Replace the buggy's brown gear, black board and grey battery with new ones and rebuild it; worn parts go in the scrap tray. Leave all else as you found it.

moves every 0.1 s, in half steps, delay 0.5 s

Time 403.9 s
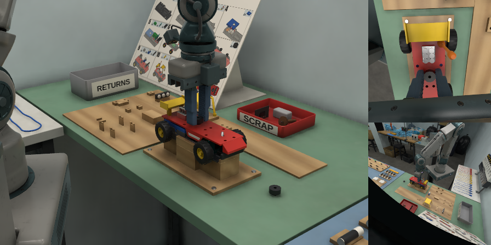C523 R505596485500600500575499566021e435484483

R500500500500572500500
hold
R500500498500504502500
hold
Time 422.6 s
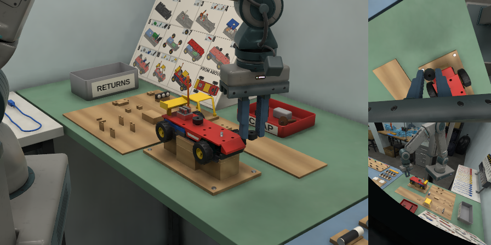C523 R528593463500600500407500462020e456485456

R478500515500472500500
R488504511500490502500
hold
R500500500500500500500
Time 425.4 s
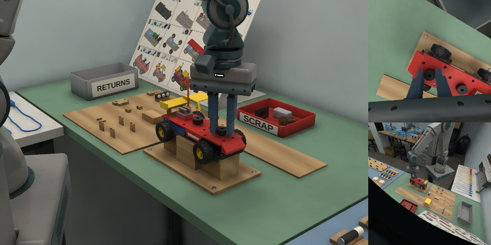C523 R516595471501600500410500544020e448482462

R500504500500622500500
R500504500500624500500
R500504500498624500500
R500504500498622500500
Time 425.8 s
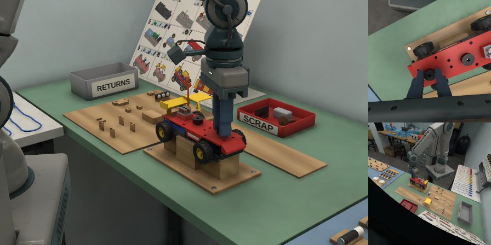C523 R516595471500600500478500598020e447482467

R500504500500622500500
R500504500500624500500
R500504500498624500500
R500504500498622500500
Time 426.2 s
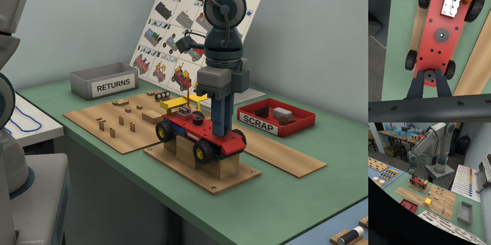C523 R516595471500600500562500578020e446484472

R500504500498622500500
R500504500498614500500
R500504500500574500500
R500504500500530500500
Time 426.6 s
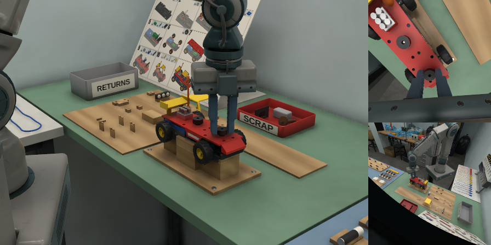C523 R516596471500600501600500501020e445486480

hold
hold
R500500500
hold
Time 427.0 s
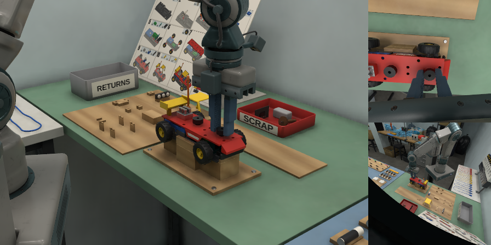C523 R516596471500600500568500427020e444490490

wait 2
R500500500500500500510
R500500500500500500507
R500500500500496500500
R500502500500460500500
R500504498500412500500
R500502498500386500500
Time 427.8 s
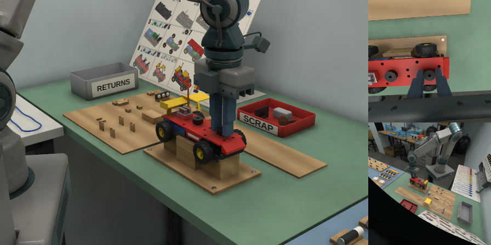C523 R516596471500600500564500423020e444491491

R500500500500380500500
R500500502500378500500
R500500500500378502500
R500500500500380502500
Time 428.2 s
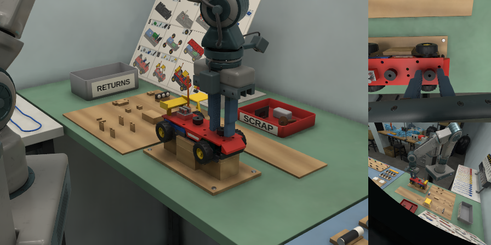C523 R516596471500600500572500431027e444490490

R500498500500380500500
R500500500502378500500
R500500500502378500500
R500500500500380500500
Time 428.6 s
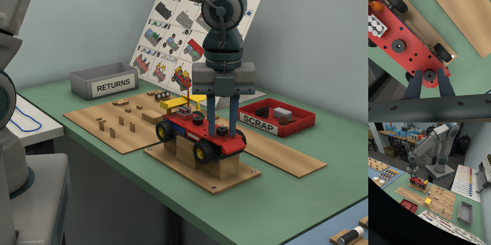C523 R516596471501600500599499510027e445486480

R500500500500380500500
R500500500500378502500
R500500500500378502500
R500500500500380500500
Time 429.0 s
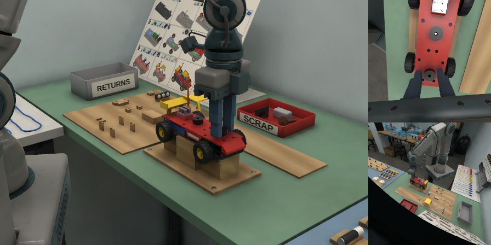C523 R516596471500600500555500584027e446484473

R500500500502380500500
R500500500502378500500
R500498500500378500500
R500498500500380500500
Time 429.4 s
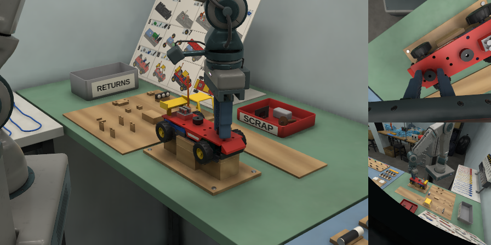C523 R516596471500600500469500595027e447483467

R500500500500380500500
R500502500500378500500
R500500500502378500500
R500500500502380500500
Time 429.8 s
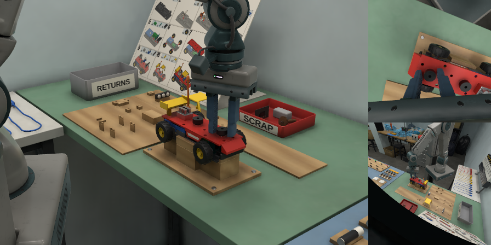C523 R516596471500600500407500536027e448482462

R500500500500382500473
R500500500500418500500
R500500500500466500500
hold
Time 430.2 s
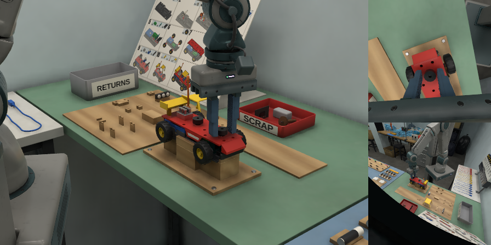C523 R516596471500600500414500450027e449482458

R500500500500504500500
R500500500500540500500
R500500500500588500500
R500500500500614500500
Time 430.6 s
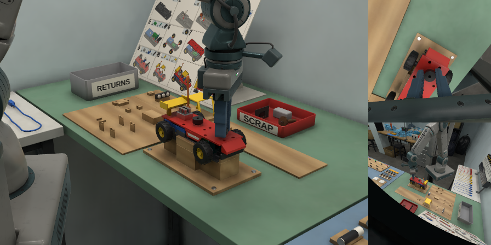C523 R516596471500600500474500403020e450482454

R500500500500620500500
R500500500500622500500
R500500500498622500500
R500500500498622500500
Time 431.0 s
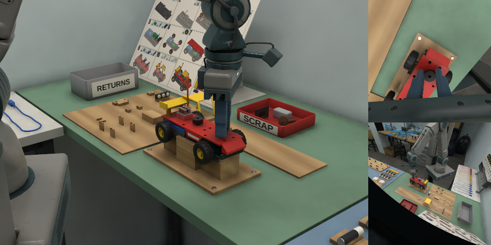C523 R516596471500600500466500406020e450482455

R500500500500622500500
R500500500500620500500
R500500500498620500500
R500500500498622500500
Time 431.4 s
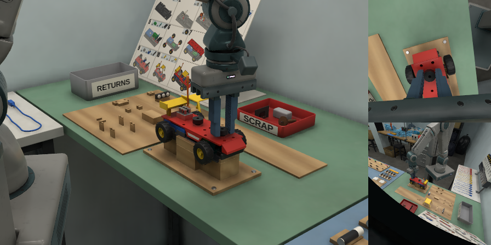C523 R516596471500600500411500454020e449482459

R500500500500622500500
R500500500500622500500
R500500500498620500500
R500500498498620500500
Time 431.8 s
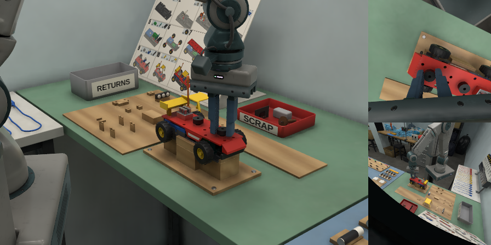C523 R516596471500600500414500550020e448482463

R500500498500622500500
R500500498500622500500e497506525
R500500498498622500500
R500500498498622500500
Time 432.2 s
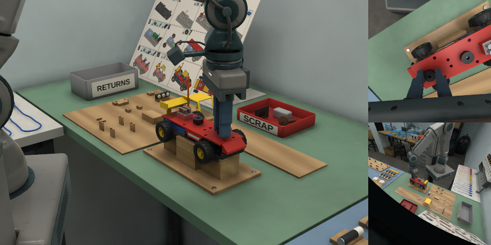C523 R516596471500600500485500599020e447483469

R500500498498620500500
R500500498500620500500
R500500498500622500500
R500500498498622500500
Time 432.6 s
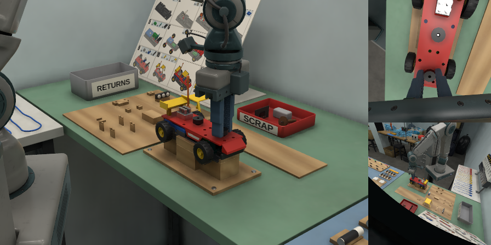C523 R516596471500600500568499574020e446484474

R500500498498618502500
R500500498498580502500
R500500498500534500500
hold
